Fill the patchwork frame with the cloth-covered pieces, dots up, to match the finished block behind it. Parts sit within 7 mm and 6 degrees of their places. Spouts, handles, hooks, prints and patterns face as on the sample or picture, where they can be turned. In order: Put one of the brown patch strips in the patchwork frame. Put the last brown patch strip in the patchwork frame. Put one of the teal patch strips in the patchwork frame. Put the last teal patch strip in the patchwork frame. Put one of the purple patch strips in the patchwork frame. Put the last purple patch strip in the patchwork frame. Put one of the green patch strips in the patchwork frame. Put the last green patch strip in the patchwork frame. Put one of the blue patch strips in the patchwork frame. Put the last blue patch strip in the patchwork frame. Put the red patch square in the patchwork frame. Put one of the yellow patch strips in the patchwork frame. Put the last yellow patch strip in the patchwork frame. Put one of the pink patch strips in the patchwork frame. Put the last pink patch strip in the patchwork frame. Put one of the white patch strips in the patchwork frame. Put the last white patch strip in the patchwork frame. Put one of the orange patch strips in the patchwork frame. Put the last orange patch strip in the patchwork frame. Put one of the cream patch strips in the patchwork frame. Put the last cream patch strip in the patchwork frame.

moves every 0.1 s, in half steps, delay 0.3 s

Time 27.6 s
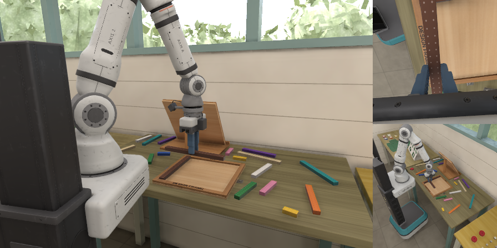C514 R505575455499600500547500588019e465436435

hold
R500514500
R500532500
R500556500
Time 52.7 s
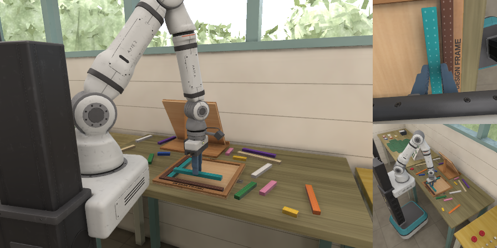C514 R508597460499600500457499410019e486449448

R500510500
R500518500
R500524500
R500524500
R498518499
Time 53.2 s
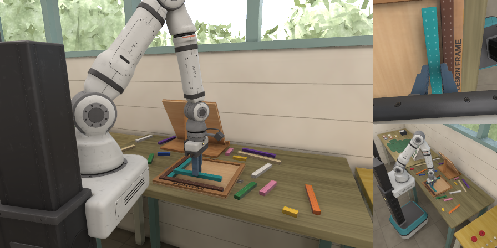C514 R508598460499600500457499410019e487449448

R494512498
R490508496
R489504495
R489500495
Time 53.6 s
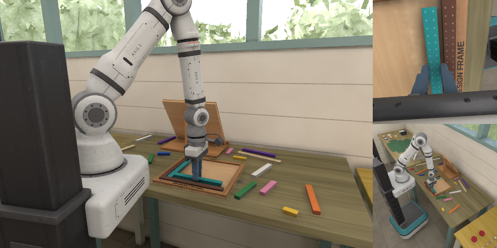C514 R508603460499600500457499410019e491453450

R489498498
R496500500
R500500500500500500510
R502500501500500500508
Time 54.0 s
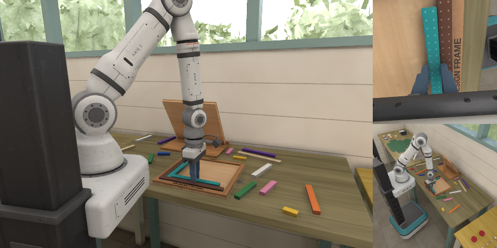C514 R506604459500600500457500410019e491453451

hold
hold
hold
hold
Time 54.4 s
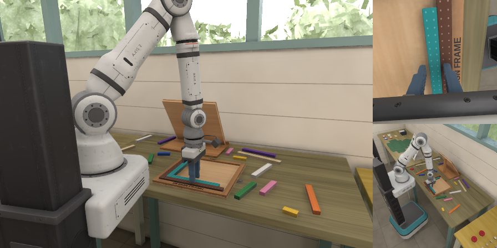C514 R506604459500600500457500410029e491453451

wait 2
R508480505
R520462513500502500523
R541460526500504500500
R557472538501506498500
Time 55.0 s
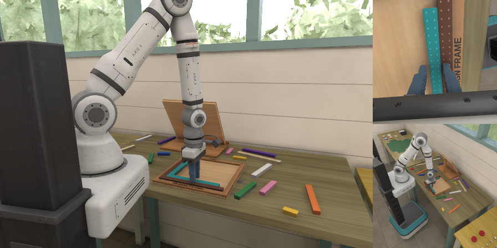C514 R506603459500600500457500410027e491453451

R574484551501506498500
R583488559500506500500
R587494564500506500500
R586498566499504497500
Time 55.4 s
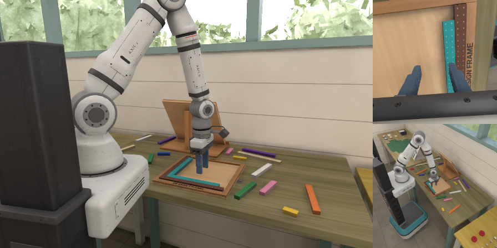C514 R515596465500600500454500411050e487450449

R584500569499504497500
R581498570501506498500
R581498570501506498500
R581496570501504498500
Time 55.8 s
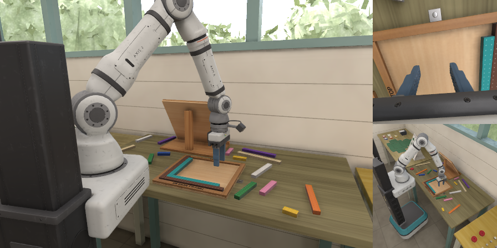C514 R533595479501600499451500413050e492455454

R579490573501504498500
R576486574501506498500
R575484576502506497500
R574482577502506497500
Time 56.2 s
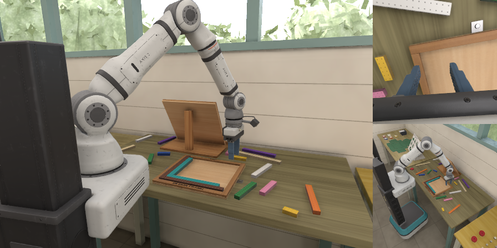C514 R548595492502600500448500415050e498464460

R573482579
R573482579501504498500
R572484581501506498500
R569484581501506498500
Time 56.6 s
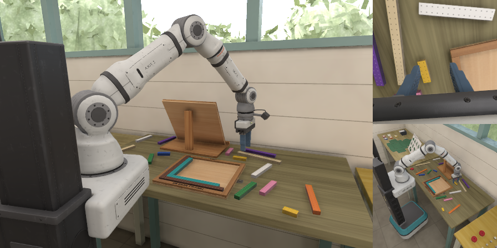C514 R566591510503600500444502417050e503474467

R561484576501506498500
R551486565502504497500
R537488547502504497500
R522492528
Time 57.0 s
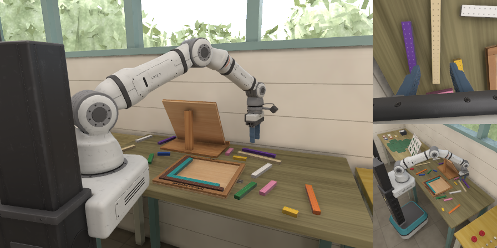C514 R579588524503600500441502419050e509490474

R511496512
hold
hold
hold
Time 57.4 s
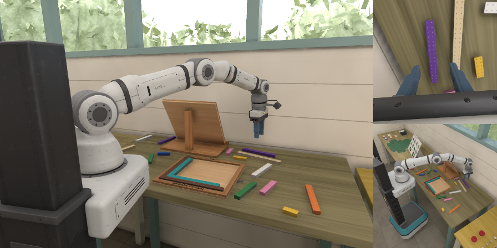C514 R587586535504600500439503421050e512507479

hold
R500512500
R497528501
R497546501500502500500
R499556502
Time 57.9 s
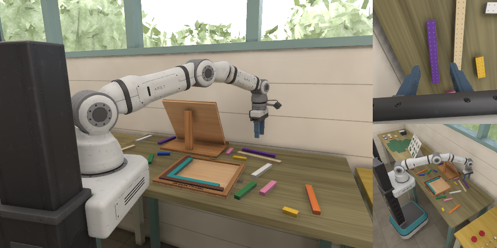C514 R587586535504600501439503421050e512508479

R497562501
R497560501
R498550499
R500538500
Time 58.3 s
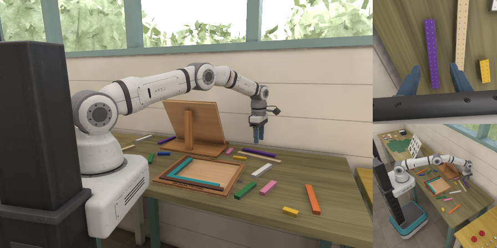C514 R587595535504600500438503421050e513512480

R500524500
R500512500
R500504500
hold
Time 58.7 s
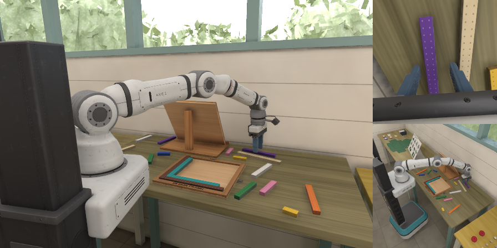C514 R586605535504600500438503421050e513518481

R500500500500502500460
R500500500500502500460
R500500500500500500460
R500500500500500500460
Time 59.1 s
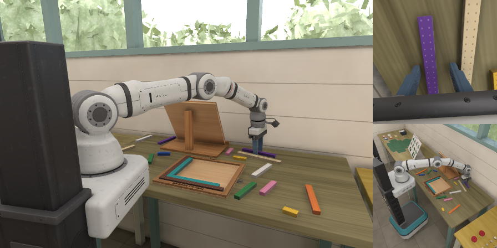C514 R586607535505600501438503421050e514520481

R500498500500500500466
hold
hold
hold
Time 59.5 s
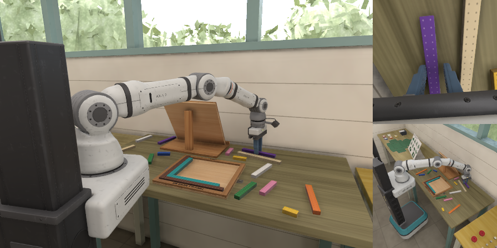C514 R586607535505600501438503422029e514520481

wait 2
R498488499
R499476497500498500500
R495464492500492500500
R488462485497482501500
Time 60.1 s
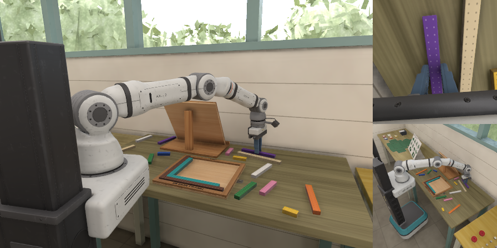C514 R586607535504600500438503422019e514520481

R477462473497472501500
R463466460497466501500
R454472450499464502500
R444482443499464502500
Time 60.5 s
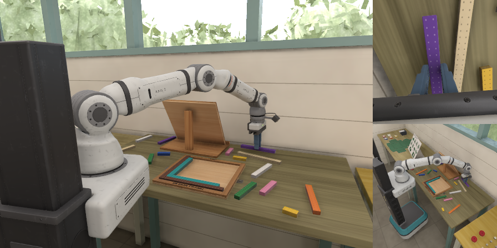C514 R585601534504600500443503418019e513512480

R439492443499462502500
R437496446497462501500
R438500449496462502500
R435500452496462502500
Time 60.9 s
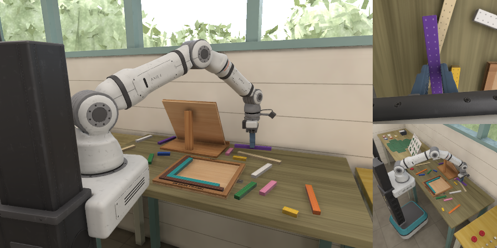C514 R575595523504600501469502405019e509492475

R434500454499464502500
R433498456499464502500
R432500457499462502500
R433500460499462502500
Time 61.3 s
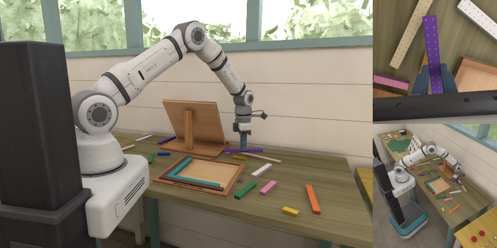C514 R561595512503600500496500400019e503478471

R431500464497462501500
R430498465497464501500
R428500469499464502500
R427500470499462502500
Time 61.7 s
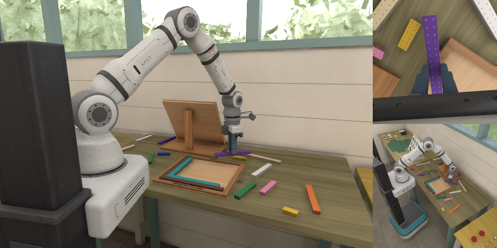C514 R549595505503600501520500402019e497468467

R425500472499462502500
R423498475499462502500
R422498477499464502500
R421500479499464502500
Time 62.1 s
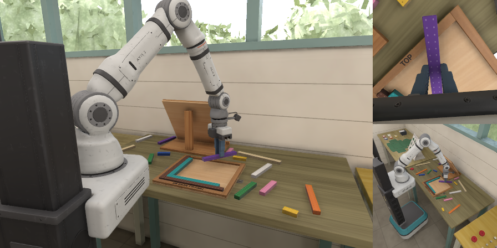C514 R532595497502600500549499413019e491460465

R421502483499462502500
R422504484499462502500
R428506488499462502500
R437508491499464502500
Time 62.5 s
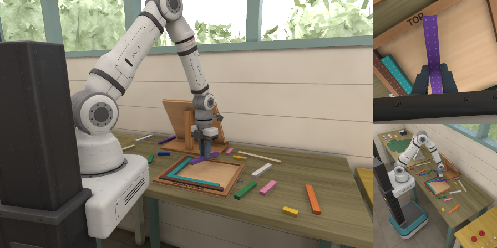C514 R516595492501600500570499429019e484455463

R455506496499470502500
R473504497499478502500
R489502498499488502500
hold
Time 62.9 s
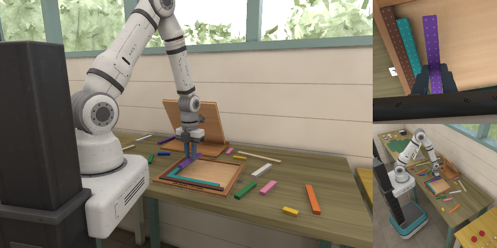C514 R502597490500600500586499450019e478452465

hold
hold
R498510499506500499500
R498520499507500497500
R498524499507500497500
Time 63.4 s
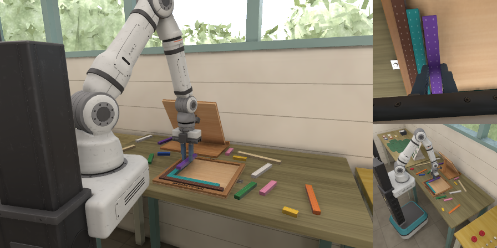C514 R499597490500600499590500457019e477452466

R500522500
R498518499
R497514498
R492508497
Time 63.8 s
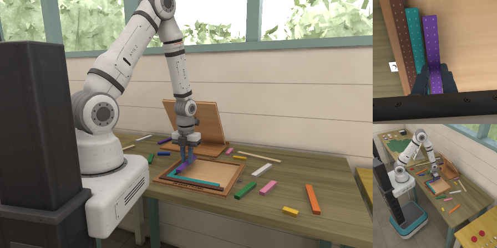C514 R499600490501600503590500457019e479453467

R489502495
R489500495
R489500498
R496500500
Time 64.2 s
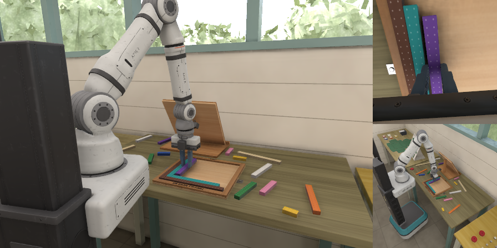C514 R498604489501600503590500457019e480455469

R502498501499500502510
R502498501499500502508
hold
hold
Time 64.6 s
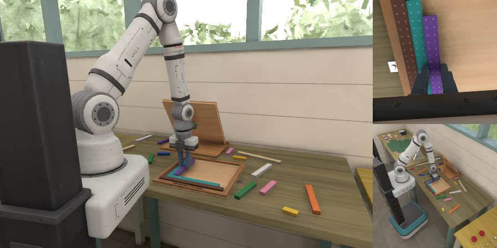C514 R497604489502600503590500457019e479455469

R500500500
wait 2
R496490507
R489476514500500500540
R476460534500500500540
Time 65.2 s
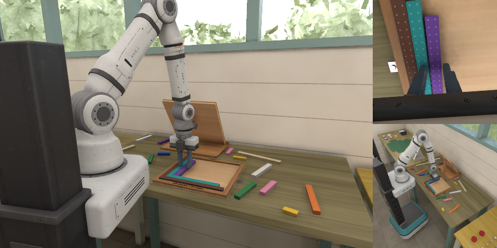C514 R497604489501600503590500457027e480455469

R461454554500502500540
R448460576500504500540
R437472588499506502540
R434484593499506502540
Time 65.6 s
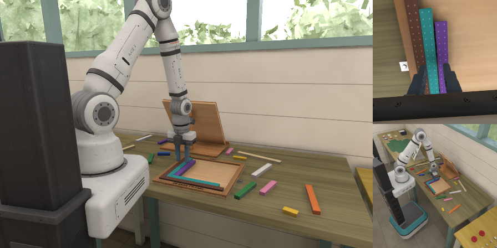C514 R494598494501600503590500456032e475452468

R433492595499508502540
R433498595500508500540
R433500595500510500535
R433502595501510503500
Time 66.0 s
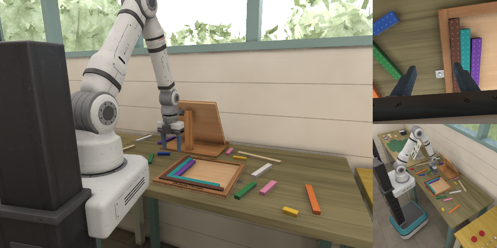C514 R481593512501600502588500453068e463450473

R433502595501510503500
R435500596502510501500
R437498597500510500500
R439498597499510502500
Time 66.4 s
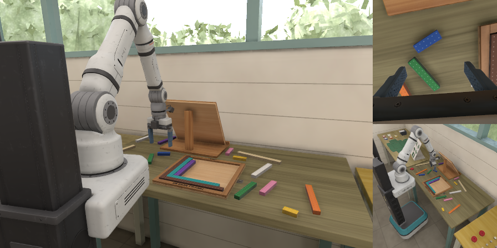C514 R467593532501600501584500446104e454454482

R444500600501510503500
R454500603502508501500
R463502607500508500500
R486504609
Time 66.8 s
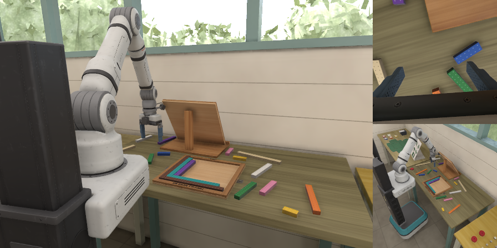C514 R454593552501600500580500440108e446461492

R511506611
R537504606
R553502600501496503500
R560498589502494501500
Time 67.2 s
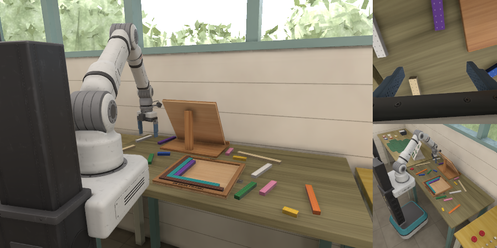C514 R448593575501600500577499437108e442473502

R558496577500494500500
R543494555500494500500
R528496534
R513496517
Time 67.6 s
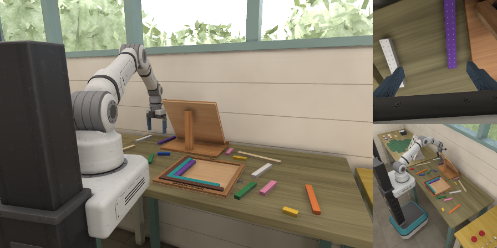C514 R459594595500600499579500439108e447491511

hold
hold
hold
R500512500
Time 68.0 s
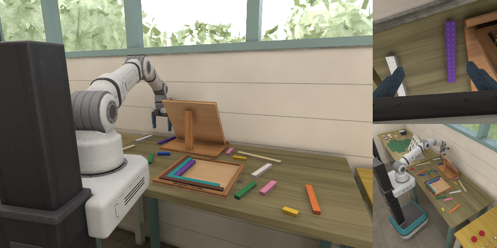C514 R464593601500600499580500440108e450502515

R500528500
R500546500
R500552500
R500548500
R501538498
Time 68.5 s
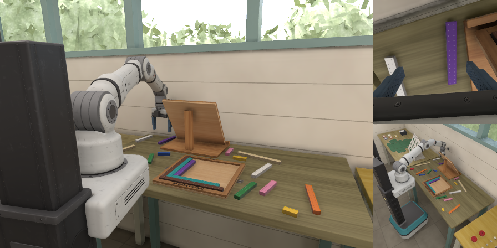C514 R464595601500600499580500440108e450504516

R500524500
R500512500
R500504500
hold
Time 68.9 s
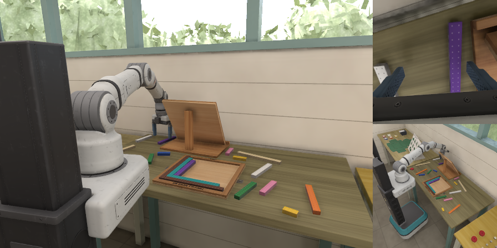C514 R464605601500600499580500440108e450510517

R501500498500500500460
R500500500500500500460
R498498499500500500460
R498498499500500500460
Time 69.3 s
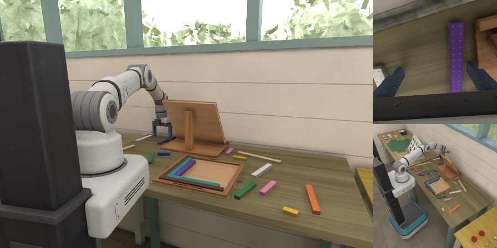C514 R464607601500600499580500440108e450511517

R500498500501500498460
R500500500500500500460
R500500500500500500460
R501500498500500500460
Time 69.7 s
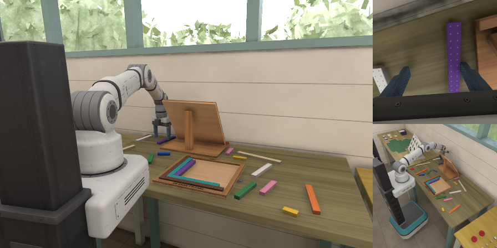C514 R464607601500600499580500440082e450511517

R500498500500500500460
R500498500500500500460
R500500500500500500460
R498500499500500500467
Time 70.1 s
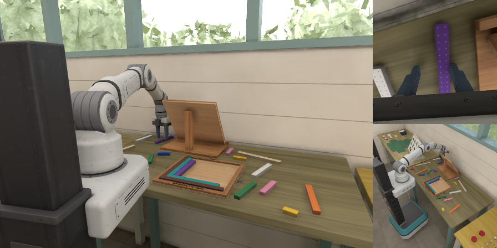C514 R464607601500600499580500440046e450511517

hold
hold
hold
hold
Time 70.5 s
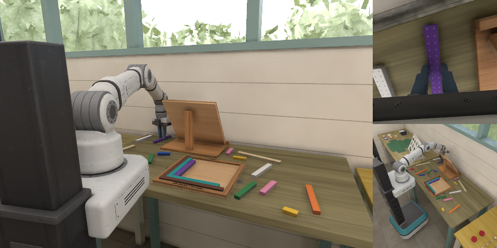C514 R464607601500600499580500440020e450511517

R501488498
R501476498
R497470493500502500500
R491470485500506500500
R479458470500512500500
R466446453500518500500
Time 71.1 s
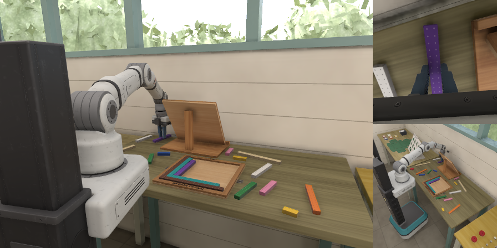C514 R464605601500600500580500440019e450509517

R453446432500524500500
R445460418500526500500
R450478407499526502500
R461492400499526502500
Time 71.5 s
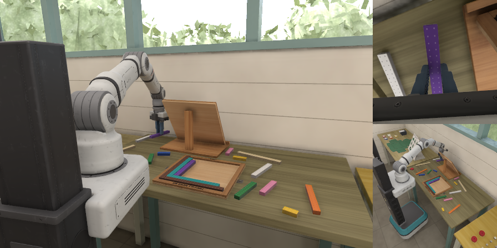C514 R460597595500600500575500434019e448495513

R480500393497528501500
R497504392498528499500
R515504394500528500500
R528502395499528502500
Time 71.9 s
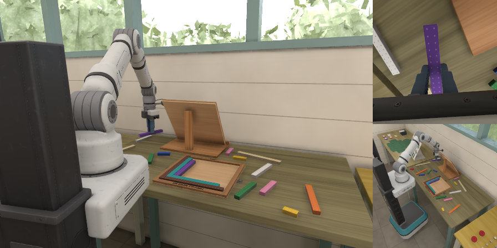C514 R450591577500600500562500421019e443475503

R542500396497528501500
R548498400498528499500
R555496405500526500500
R559494407500526500500
